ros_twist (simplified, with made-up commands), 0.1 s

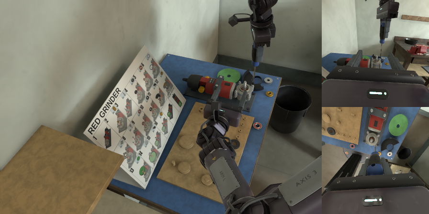R 370 -225 227, -7 -2 -100, 35 -93 -1, 33. L 412 -54 192, 0 -100 1, -100 0 0, 75. Base. Camera 269 607 898, 36 -55 -75, -90 -43 -12

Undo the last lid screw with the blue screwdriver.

right_twist: {linear: {x: 0.001, y: -0.002, z: -0.003}, angular: {x: -0.04, y: 0.00, z: -2.20}}
right_gripper: {position: 0.000}
left_twist: {linear: {x: 0.000, y: 0.000, z: 0.000}, angular: {x: 0.00, y: 0.00, z: 0.00}}
left_gripper: {position: 0.075}
cmd_vel: {linear: {x: 0.000, y: 0.000}, angular: {z: 0.00}}
